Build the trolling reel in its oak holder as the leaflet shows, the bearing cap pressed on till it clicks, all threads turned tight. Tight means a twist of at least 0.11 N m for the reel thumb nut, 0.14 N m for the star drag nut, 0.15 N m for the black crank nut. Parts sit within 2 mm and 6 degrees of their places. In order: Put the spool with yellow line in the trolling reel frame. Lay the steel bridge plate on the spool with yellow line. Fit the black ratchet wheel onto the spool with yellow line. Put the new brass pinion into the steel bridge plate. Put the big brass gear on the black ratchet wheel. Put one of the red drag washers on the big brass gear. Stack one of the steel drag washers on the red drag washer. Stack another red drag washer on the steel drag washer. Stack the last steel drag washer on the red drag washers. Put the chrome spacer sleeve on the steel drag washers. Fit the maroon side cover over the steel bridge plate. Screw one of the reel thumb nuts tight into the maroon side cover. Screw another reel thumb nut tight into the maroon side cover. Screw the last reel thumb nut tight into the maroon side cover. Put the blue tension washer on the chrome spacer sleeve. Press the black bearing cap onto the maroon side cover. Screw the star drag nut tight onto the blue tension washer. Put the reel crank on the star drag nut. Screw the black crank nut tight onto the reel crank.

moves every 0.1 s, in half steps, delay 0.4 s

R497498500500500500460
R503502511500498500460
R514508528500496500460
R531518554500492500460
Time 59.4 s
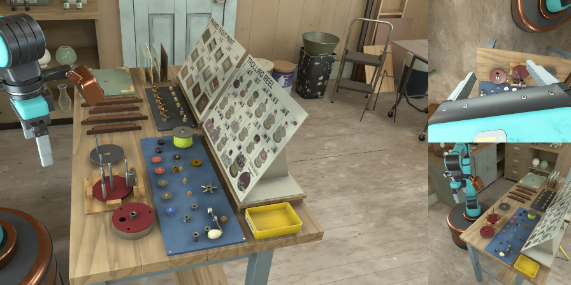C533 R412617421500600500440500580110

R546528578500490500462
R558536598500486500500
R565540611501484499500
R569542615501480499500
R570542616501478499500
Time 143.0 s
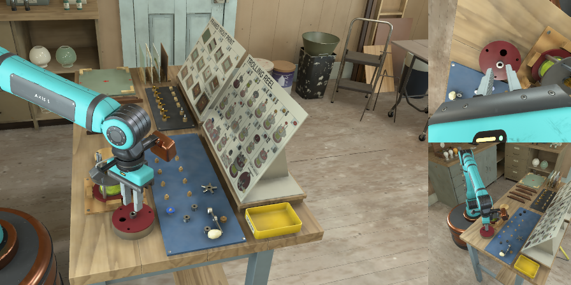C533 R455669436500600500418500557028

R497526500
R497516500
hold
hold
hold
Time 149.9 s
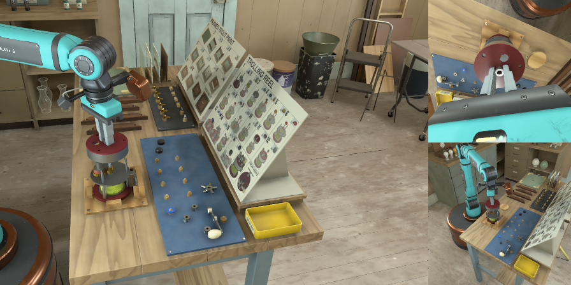C533 R434642467503600504426499567017

R497532500
R497524500
R497520500
R497520500
R497518500
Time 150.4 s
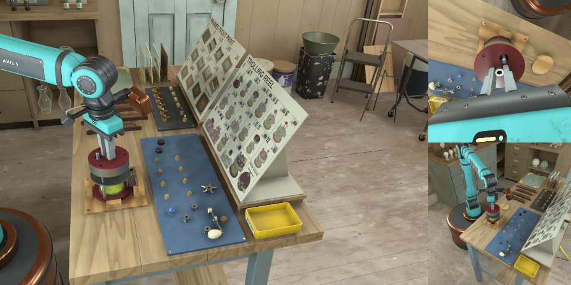C533 R434653467503600504426499567017

R497512500
hold
hold
R497498500
R497496500
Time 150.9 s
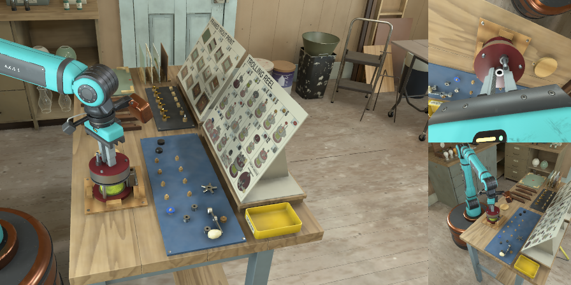C533 R434658467503600504426499567017

R499494501
hold
R499496501
R497498500
R497500500
R497502500
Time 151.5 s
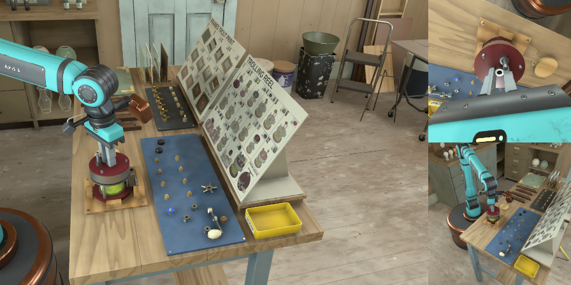C533 R434658467503600504426500567017

hold
hold
hold
hold
R497498500500502500510
R497498500500502500509
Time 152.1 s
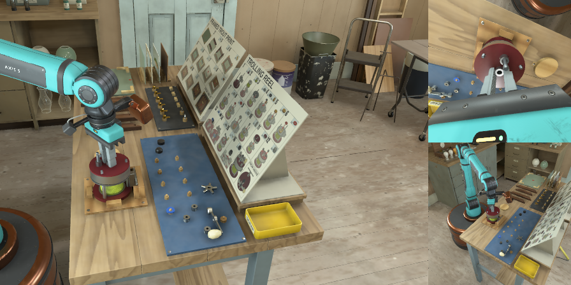C533 R435659467503600504426500567017

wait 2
R497486500500498500500
R497470500500496500500
R506456497499488499500
R521456493499478499500
R544468487497466500500
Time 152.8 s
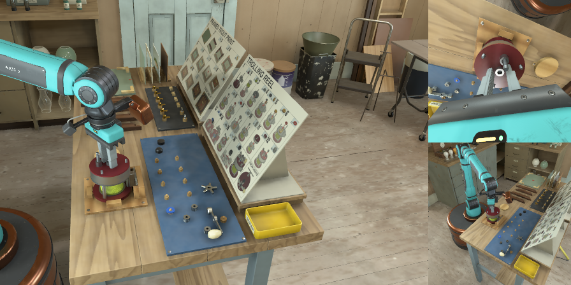C533 R434659467503600504426499568026

R567484482497458500500
R582500478497452500500
R591512475497450500500
R596522475497450500500
R601528474497452500500
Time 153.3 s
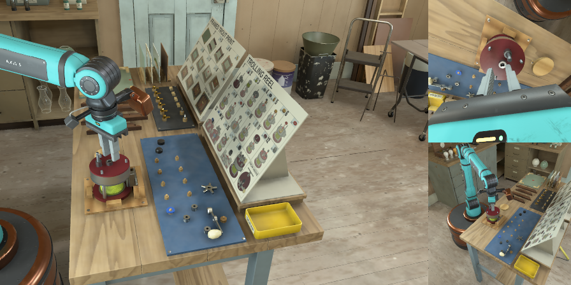C533 R438652466503600504419500559026

R605534472497452500500
R606540471497452500500
R608544472497450500500
R608550472497450500500
R606552474497452500500
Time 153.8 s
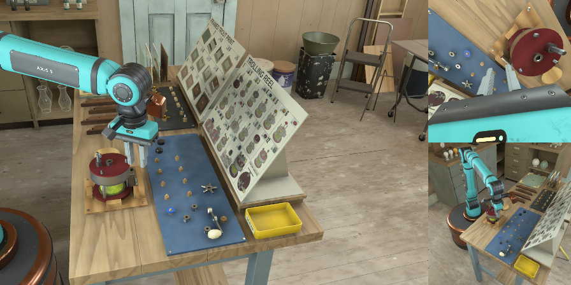C533 R457655461502600503404501527026

R602556472497454500500
R586552476497460500500
R567546482497468500500
R540530489499480499500
R518514496
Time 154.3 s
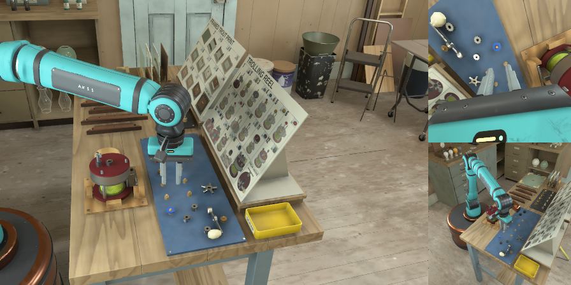C533 R480665455500600501400500491026

hold
hold
R499498501500500500500
hold
R497500500
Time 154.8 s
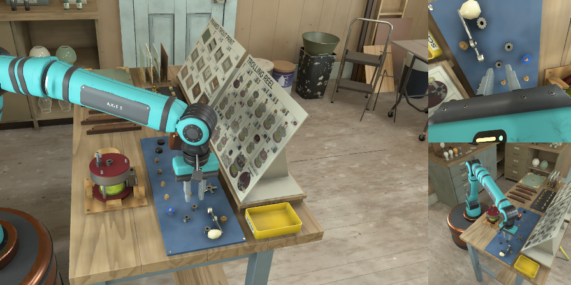C533 R494674451500600500405500470026

R497508500
R496520499
R499528499
R499532499
R497530500
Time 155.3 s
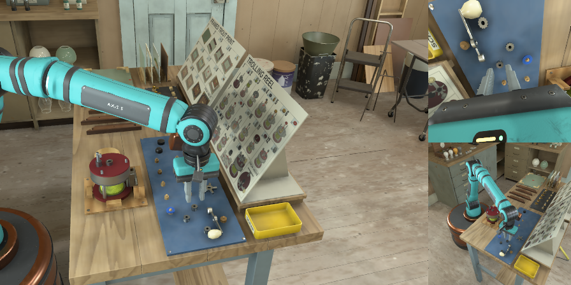C533 R494674452500600500405500470026

R497526500
hold
R497504500
hold
hold
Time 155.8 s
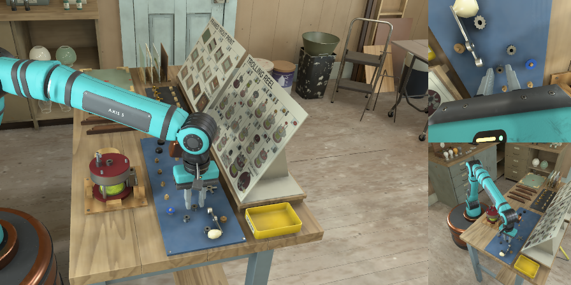C533 R494681451500600500405500470026

R499498501500500500474
hold
hold
hold
R496488501500498500500
R496470501500496500500
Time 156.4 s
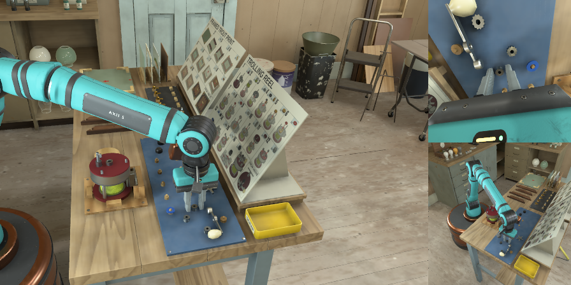C533 R494682451500600500405500470017

R484450504500486500500
R469434511500474500500
R446426520499464499500
R426424528500458500500
R412428534500454500500
R406432536500452500500
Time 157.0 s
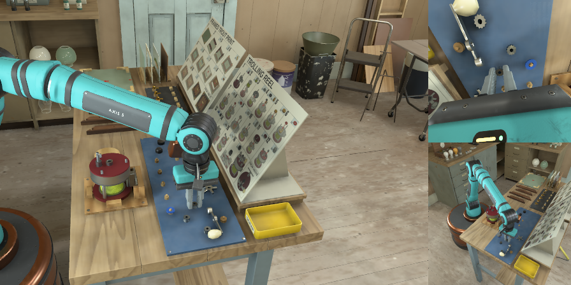C533 R494679452499600500405500468016

R401436539500452500500
R398440539500452500500
R395442539501452501500
R394446541501452501500
R395452539501454501500
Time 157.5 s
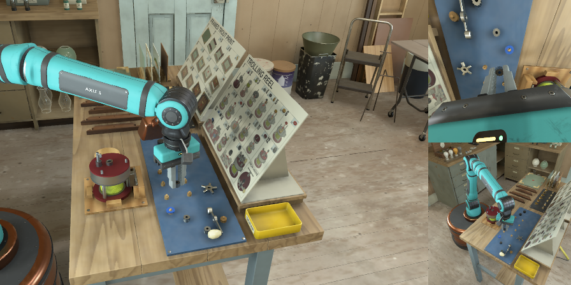C533 R479665457500600500419500441016

R399458538500456500500
R415466534499462501500
R435476525499470501500
R457488517499480501500
hold
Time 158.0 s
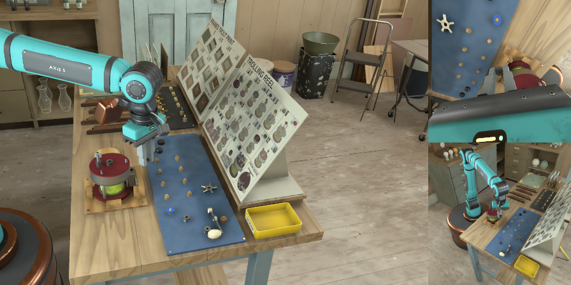C533 R458653465500600500445500417016

R489496503
R496496501
hold
hold
R497508500
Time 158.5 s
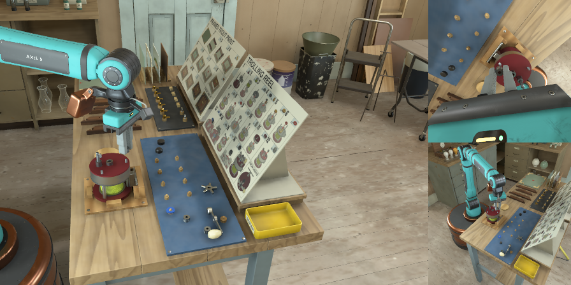C533 R445649470500600500463500407016

R497518500
R497526500
R497526500
R497522500
R497520500
R497518500
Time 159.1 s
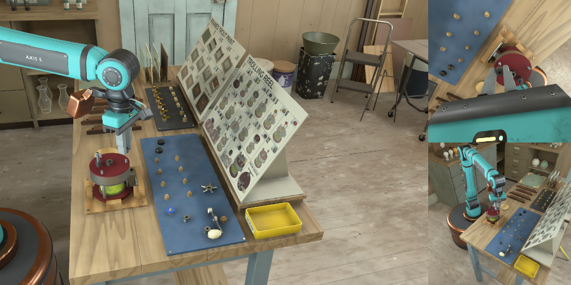C533 R445651470500600500463500407016

R497516500
R497510500
R497504500
hold
hold
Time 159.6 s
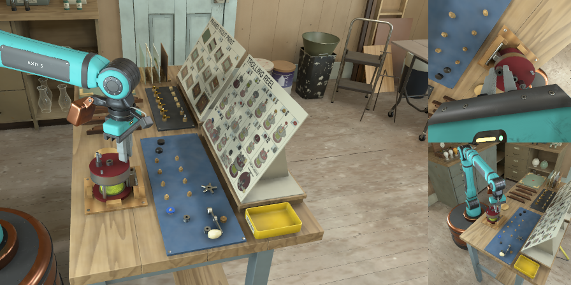C533 R445656470500600500463500407016

R497500500500546500500
R497500500500592500500
R497500500500632500500
R497500500501642499500
R497500500501644499500
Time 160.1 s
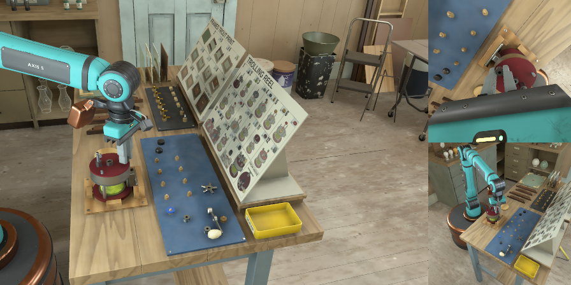C533 R445657470500600500463500407016

R497500500500644500500
R496500501500644500500
R496500501499644499500
R496500501499644499500
R496500501499644499500
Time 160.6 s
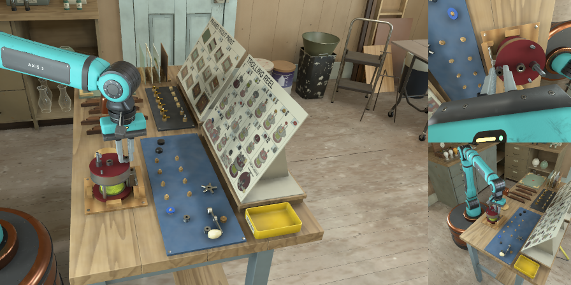C533 R445657470500600500404500473016

R496500501500644500500
R497500500500644500500
R497500500500644500500
R496500501499644499500
R496500501499644499500
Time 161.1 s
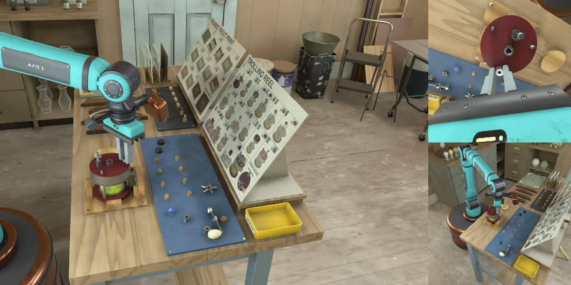C533 R445658470500600500429500570016

R496500501499644499500
R496500501500644500500
R496500501500644500500
R497500500499644501500
R497500500499644501500
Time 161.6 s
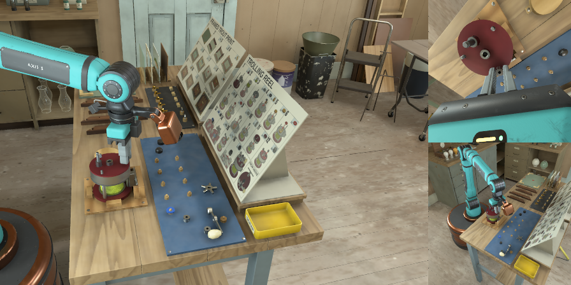C533 R445658470500600500525500597016

R497500500500644500500
R497500500500644500500
R497500500500644500500
R496500501501644501500
R496500501501644501500
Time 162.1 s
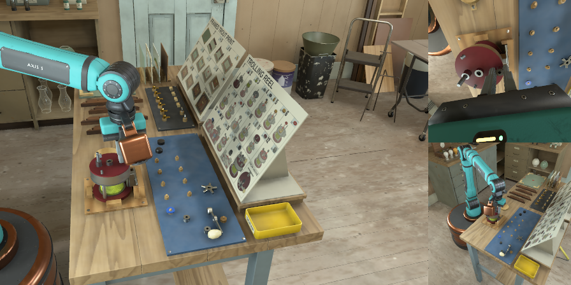C533 R445658470500600500596500527016

R496500501501644501500
R497500500500644500500
R497500500500636500500
R497500500501598501500
R497500500501552501510
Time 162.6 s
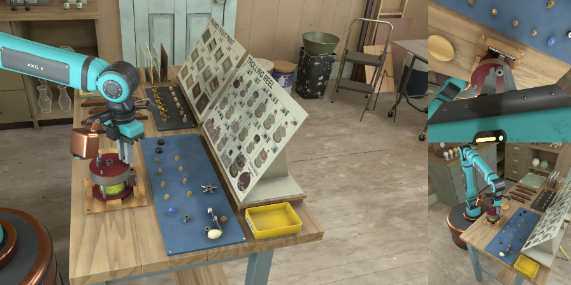C533 R445658470500600500571500430016

R497500500500518500508
hold
hold
R496496501500492500500
R496496501500452500500
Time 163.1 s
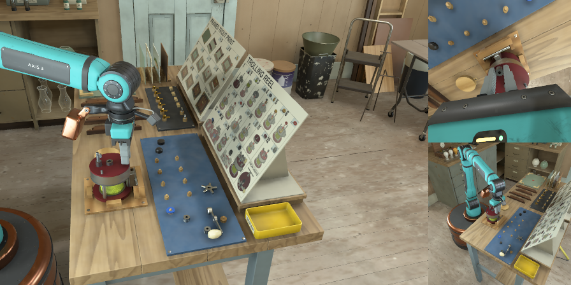C533 R445658470500600500505500400025

R497496500500408500500
R497496500500372500500
R497496500500360500500
R499496501500356500500
R499496501500356500500
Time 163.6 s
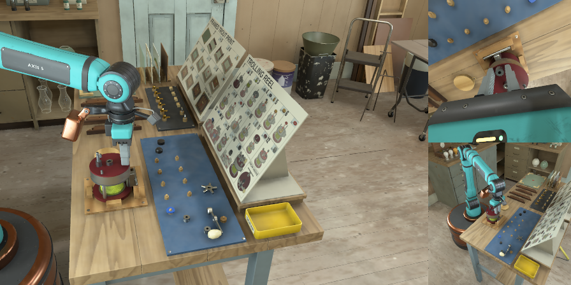C533 R445658470500600500517500402024

R499496501500356500500
R497496500500358500500
R496496501501358499500
R497496500501358499500
R497498500500358497500
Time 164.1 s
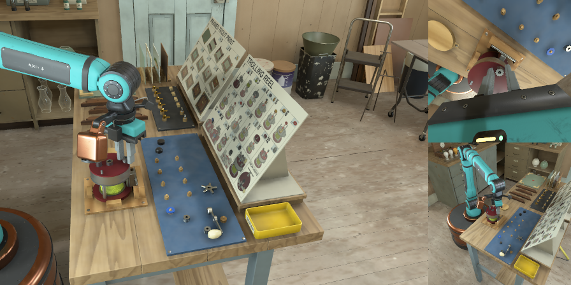C533 R445658470500600500593500463024

R497498500500356497500
R497498500500356497500
R497496500500356500500
R497498500500358500500
R497498500500358500500
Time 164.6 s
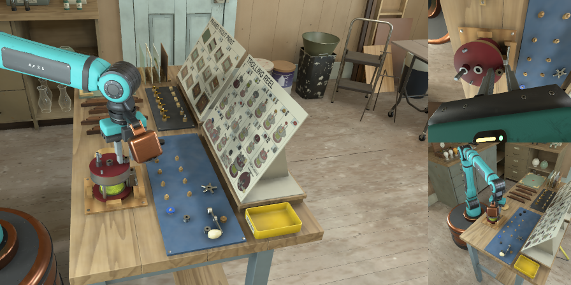C533 R445658470500600500579500562024

R497498500501358499500
R497496500501358499500
R497496500500358500500
R497496500500358500500
R497498500500356500500
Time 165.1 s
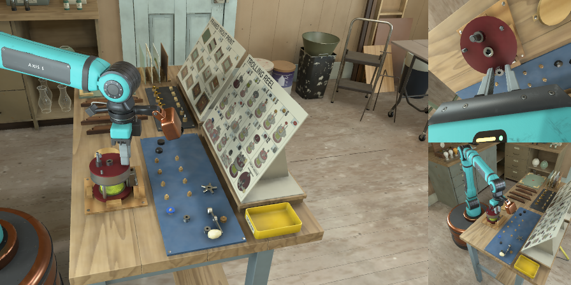C533 R445658470500600500486500599024

R497498500501356501500
R497498500501356501500
R497498500500358500500
R497498500500358500500
R497496500500366500500
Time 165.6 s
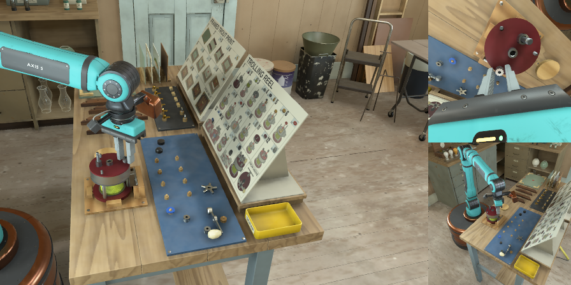C533 R445658470501600500412501547024

R499496501499404501500
R499498501499448501500
hold
hold
hold
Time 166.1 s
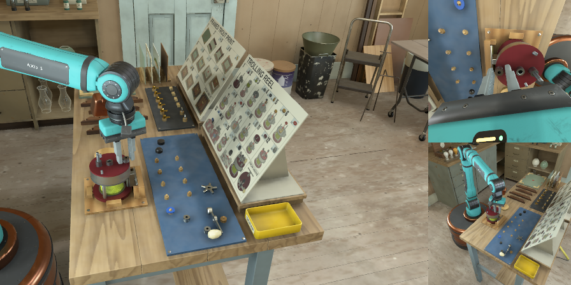C533 R445658470500600500420501440024

R497496500500502500476
hold
hold
hold
R497496500500506500500
R497496500500542500500
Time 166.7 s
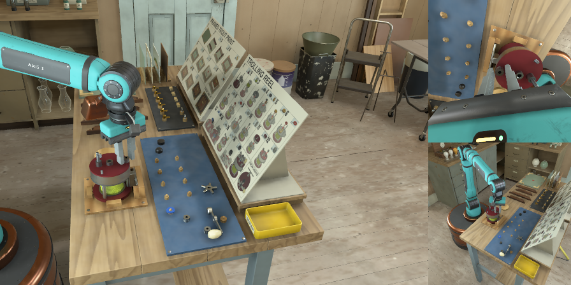C533 R445658470500600500429500430022

R497496500500584500500
R497496500500618500500
R497496500499630499500
R497496500499632499500
R497496500499634499500
R497496500500634500500
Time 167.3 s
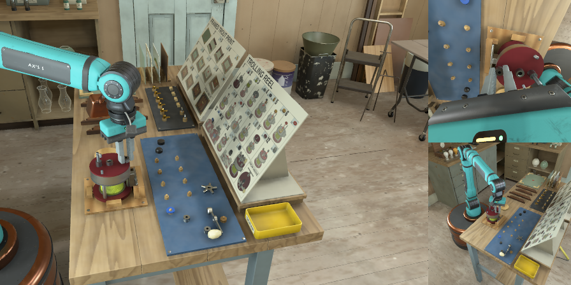C533 R445658470499600500417499445016

R497496500500634500500
R497496500499632499500
R497496500499632499500
R496496501499632499500
R496496501499632499500
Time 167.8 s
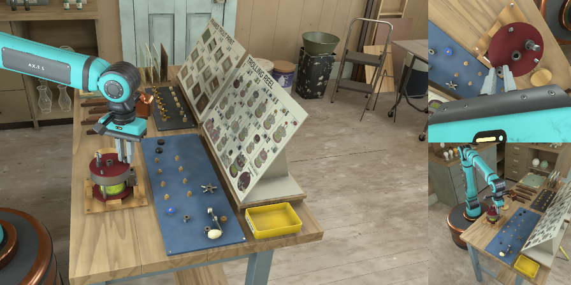C533 R445658470499600500407500537016

R496496501499632499500
R497496500500632500500
R497496500500632500500
R497496500500634500500
R496496501500634500500
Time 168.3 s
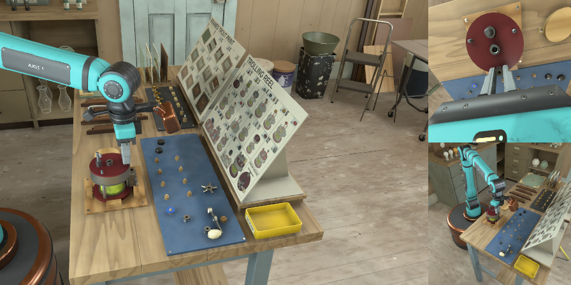C533 R445658470500600500478500598016

R496496501500634500500
R496496501500632500500
R497498500500632500500
R497498500500632500500
R497498500500632500500
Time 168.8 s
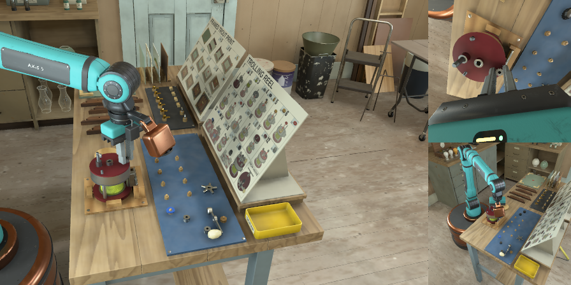C533 R445658470500600500569500573016

R497496500500632500500
R497496500500632500500
R497496500500634500500
R497496500500634500500
R497496500500632500500
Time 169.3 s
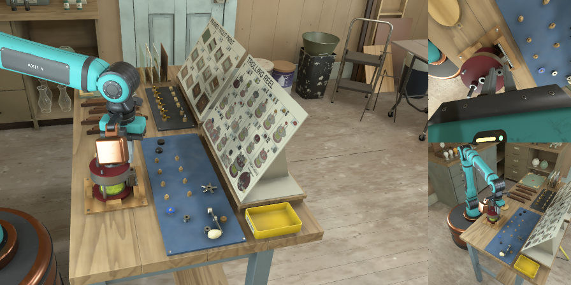C533 R445658470500600500599500485016

R497496500500624500500
R497496500500590500500
R497496500500548500510
R497496500500516500508
R497498500500494500500
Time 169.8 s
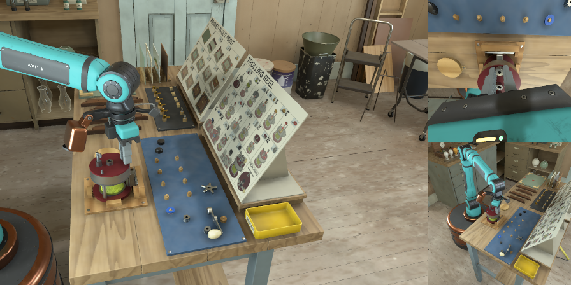C533 R445658470500600500543500410016

R497498500500452500500
R497498500500408500500
R497498500500372500500
R499498501500360500500
R499498501500356500500
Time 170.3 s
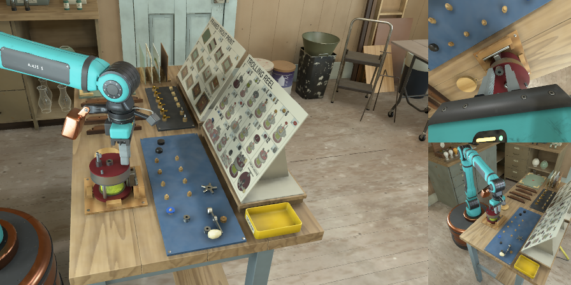C533 R445658470500600500504500400024

R497496500500356500500
R497496500500356500500
R497496500499358499500
R497498500500358497500
R496498501500358497500
